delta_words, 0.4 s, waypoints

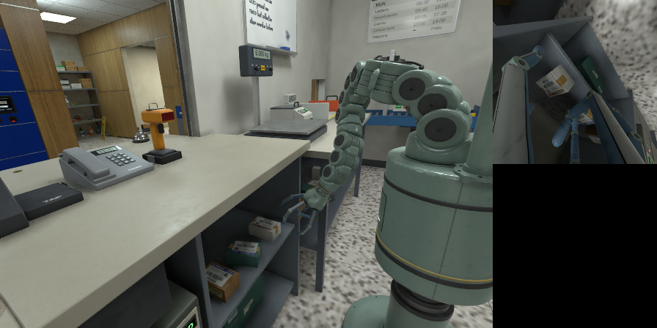R 177 568 869, -46 85 27, -53 -1 -85, 129, tips 0 -101 190, -38 12 116, 33 45 191, -32 45 191, -95 -31 192. Camera 1167, -2 32 95, 100 6 0

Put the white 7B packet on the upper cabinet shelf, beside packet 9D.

R right 17 up 6 near 11 tipnear 2 tipright 2 close 1t500500500i500500500m500501501r500500500l500500500
